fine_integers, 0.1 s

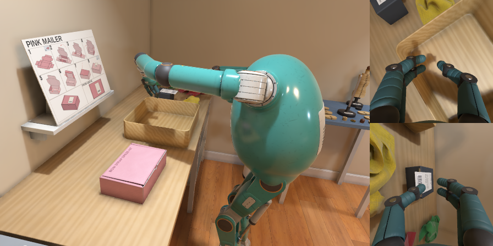R 626 -374 149, 75 53 -39, 39 13 91, 23, tips 0 -20 145, 12 19 146, -12 19 147. L 618 -25 165, -1 -47 -88, -95 29 -14, 22, tips 0 20 146, 12 -19 147, -12 -19 147. Base. Camera -137 1058 635, 41 -80 -44, -87 -48 7
62568,-37422,14873,11777,19810,13949,2269,0,-2046,14504,1152,1941,14646,-1152,1924,14677,61820,-2530,16514,16273,-22675,5546,2217,0,2012,14571,1152,-1924,14702,-1151,-1906,14725,0,0,0

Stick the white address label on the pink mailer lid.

62572,-37419,11465,11201,19086,14412,1650,0,-1566,14392,1152,1516,14533,-1152,1503,14565,61818,-2572,16484,16272,-22675,5537,2232,0,2056,14576,1152,-1912,14707,-1151,-1899,14731,-3,12,1
